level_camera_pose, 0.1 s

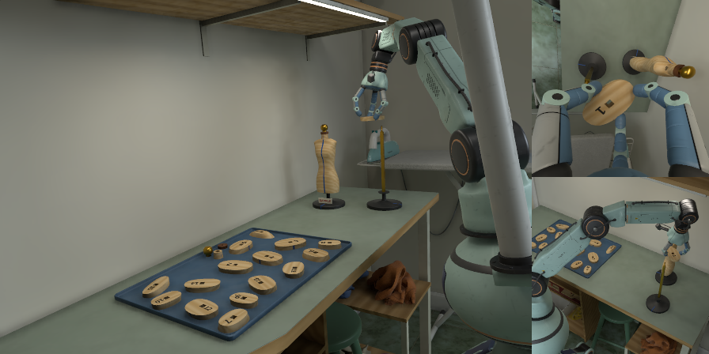R 356 86 1477, -28 96 -4, -56 -13 82, 55, tips 0 -38 147, 25 14 145, -33 20 146. Base. Camera 419, -2 19 98, 100 9 0
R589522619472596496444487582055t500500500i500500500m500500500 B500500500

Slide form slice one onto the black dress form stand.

R597521618472596497445487582039t500507498m506492498
